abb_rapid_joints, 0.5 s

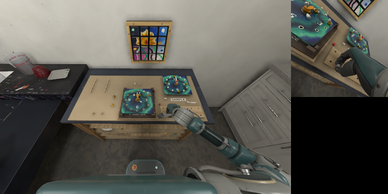R joints 7 50 -38 128 13 -73 55, 420 -165 843, 1 0 -100, 100 -1 1, 4, tips 15 37 124, 24 55 126, 6 57 125, -10 40 62, -21 39 56. Torso joints 743. Base. Head 0 54. Camera 125 -4 1455, 59 0 -81, 0 -100 0
MoveAbsJ [7.3,50.3,-38.0,127.8,12.7,-73.1,55.1], vmax, fine, tool0;
g_MoveTo 3.9;
Set_thumb [15.4,37.2,124.3];
Set_index [23.9,55.5,125.6];
Set_middle [6.3,56.9,125.4];
Set_ring [-9.6,40.1,62.4];
Set_little [-20.8,39.1,56.3];
Set_torso [743.4];
Set_base [0.0,0.0,0.0];
Set_head [-0.1,53.9];

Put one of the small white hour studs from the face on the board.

MoveAbsJ [8.3,50.7,-37.3,129.3,14.2,-75.0,54.9], vmax, fine, tool0;
g_MoveTo 0.0;
Set_thumb [16.3,51.2,119.3];
Set_index [22.4,49.3,123.4];
Set_middle [6.0,50.5,122.7];
Set_ring [-9.5,41.0,56.7];
Set_little [-20.6,39.6,52.1];
